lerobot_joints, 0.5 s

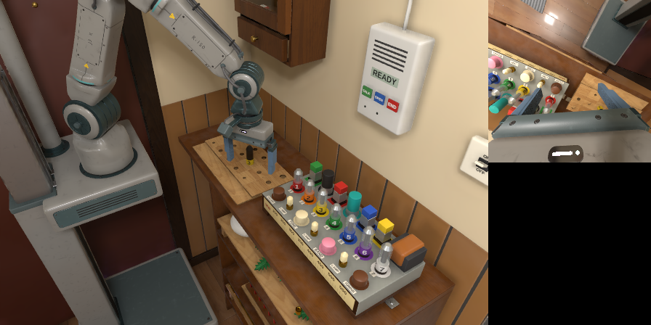R joints 45 19 2 117 -1 44 106, 375 -292 206, 0 0 -100, -53 85 0, 110. Torso joints 581. Base. Camera 39 -954 776, 34 72 -61, 88 -46 -5
{"j1.pos": 44.6, "j2.pos": 18.7, "j3.pos": 2.2, "j4.pos": 117.0, "j5.pos": -1.0, "j6.pos": 44.0, "j7.pos": 106.4, "grip.pos": 100, "t1.pos": 581.2, "forward.pos": 0.0, "left.pos": 0.0, "turn_left.pos": 0.0}

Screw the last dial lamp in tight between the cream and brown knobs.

{"j1.pos": 45.3, "j2.pos": 18.3, "j3.pos": 2.9, "j4.pos": 118.1, "j5.pos": -1.4, "j6.pos": 43.6, "j7.pos": 101.8, "grip.pos": 100, "t1.pos": 581.2, "forward.pos": 0.0, "left.pos": 0.0, "turn_left.pos": 0.0}
